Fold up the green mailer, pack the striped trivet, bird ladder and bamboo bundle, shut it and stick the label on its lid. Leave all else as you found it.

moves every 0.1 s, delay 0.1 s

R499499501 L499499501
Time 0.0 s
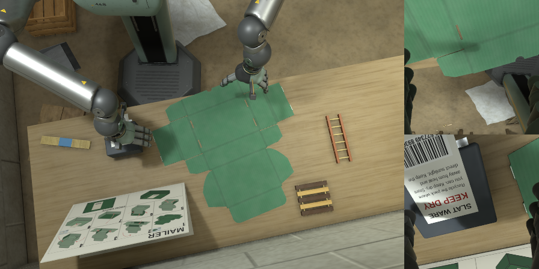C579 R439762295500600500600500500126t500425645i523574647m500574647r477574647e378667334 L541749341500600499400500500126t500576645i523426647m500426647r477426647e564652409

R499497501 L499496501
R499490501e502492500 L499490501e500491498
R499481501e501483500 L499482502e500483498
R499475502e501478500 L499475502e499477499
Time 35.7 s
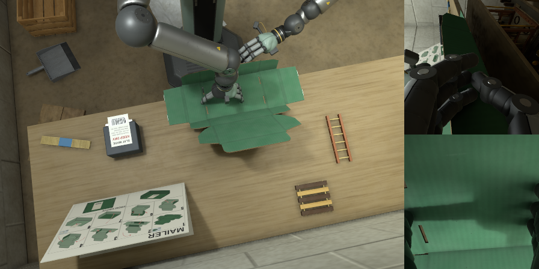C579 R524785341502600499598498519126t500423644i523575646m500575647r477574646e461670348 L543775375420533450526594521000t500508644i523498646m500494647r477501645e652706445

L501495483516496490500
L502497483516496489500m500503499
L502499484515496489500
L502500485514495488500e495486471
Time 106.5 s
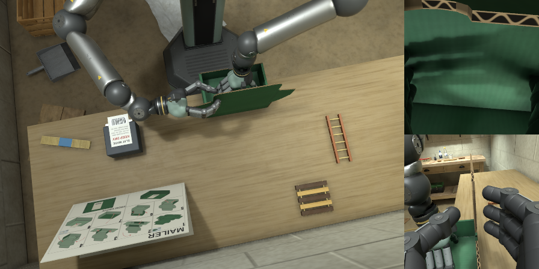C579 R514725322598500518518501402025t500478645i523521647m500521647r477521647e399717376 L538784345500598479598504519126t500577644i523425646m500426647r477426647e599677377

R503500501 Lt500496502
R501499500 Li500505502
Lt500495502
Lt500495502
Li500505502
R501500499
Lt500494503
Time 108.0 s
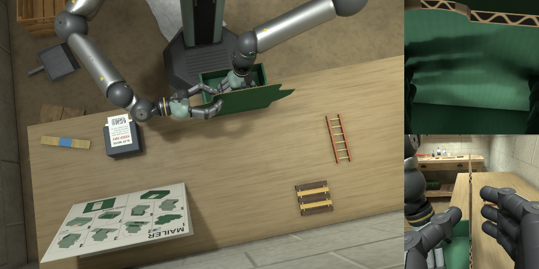C579 R515726319598500518518483403017t500482645i523516647m500516647r477517647e400716375 L538784345501598479598503519126t500576645i523425646m500426647r477426647e599677377

R503502486474500496500t500506498i500496499m500496499r500496499
R504503483474500496500t500511496i500494498m500494498r500494498 Li500508503
R504505481475500496500t500514494i500492497m500492497r500492497
R504506481475500496500t500509497i500494498m500496499r500496499
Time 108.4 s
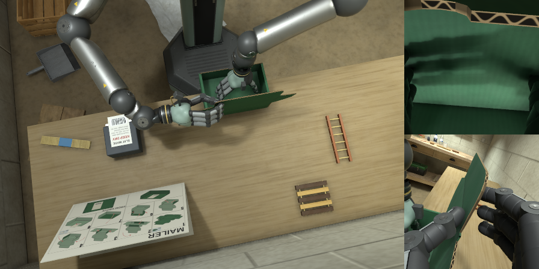C579 R516727312598500518516450415009t500485644i523517647m500511645r477512645e404714370 L538784345501598479598503519126t500576645i523425646m500426647r477426647e599677377

R504508483474500496500t500507498i500492498 Lt500492503
R503509487473500496500t500506498i500492497
R502511490472500496500t500504498i500491497m500501500r500501500 Li500509503
R502511491472500496500t500503499i500491498
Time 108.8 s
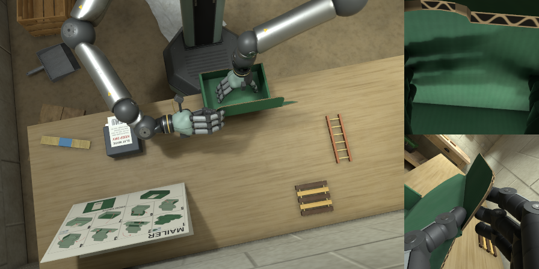C579 R517730307598499518511420441007t500485644i523521648m500510645r477510645e409712366 L538784345501598479598503519126t500576645i523425646m500426647r477426647e599677377

R503512492472500496500t500502500m500502501r500502501
R502513494472501496500t500502499
R502513495472501496500i500488497m500501500 Li500510503
R502513496472500496500t500499500i500490497 Lt500491503
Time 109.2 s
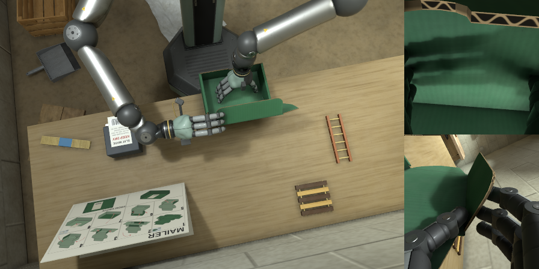C579 R518734303598499517503403478006t500488643i523519648m500512646r477512646e411711364 L538784345501598479598503519126t500576645i523425646m500426647r477426647e599677377

R502514497472499495500t500497501i500493498m500501500r500501500
R502514498471499495500t500496501i500494498m500502501r500502500
R501513500472499495500t500496501i500495498 Li500511504
R501512503472500495500
